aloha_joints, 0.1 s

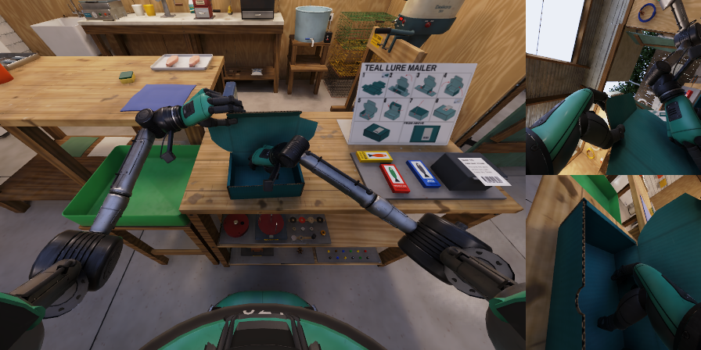R joints 44 25 -55 98 33 -61 -8, 527 -10 18, 28 -15 -95, 54 84 3, 77, tips 15 1 125, 24 93 126, 6 93 126, -10 40 66, -21 39 59. L joints 36 23 -13 80 124 -72 -105, 549 74 228, 40 -84 -36, 33 51 -80, 31, tips 21 -30 122, 22 -79 125, 6 -73 124, -10 -40 62, -21 -40 56. Torso joints 286. Base. Head 0 46. Camera 112 -1 497, 64 0 -77, 0 -100 0
[0.634, 0.398, -0.233, 1.397, 2.159, -1.254, -1.830, 0.32, 0.021, -0.030, 0.122, 0.022, -0.079, 0.125, 0.006, -0.073, 0.124, -0.010, -0.040, 0.062, -0.021, -0.040, 0.056, 0.759, 0.444, -0.952, 1.705, 0.568, -1.060, -0.138, 0.80, 0.015, 0.001, 0.125, 0.024, 0.093, 0.126, 0.006, 0.093, 0.126, -0.010, 0.040, 0.066, -0.021, 0.039, 0.059, 0.286, 0.000, 0.000, 0.000, -0.002, 0.798]

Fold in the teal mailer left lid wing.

[0.627, 0.385, -0.220, 1.390, 2.132, -1.291, -1.972, 0.48, 0.015, -0.016, 0.124, 0.023, -0.077, 0.125, 0.006, -0.077, 0.125, -0.010, -0.041, 0.065, -0.021, -0.040, 0.057, 0.763, 0.430, -0.966, 1.672, 0.572, -1.062, -0.151, 0.82, 0.015, 0.002, 0.125, 0.029, 0.099, 0.125, 0.006, 0.093, 0.126, -0.010, 0.040, 0.065, -0.021, 0.039, 0.059, 0.286, 0.000, 0.000, 0.000, -0.002, 0.797]
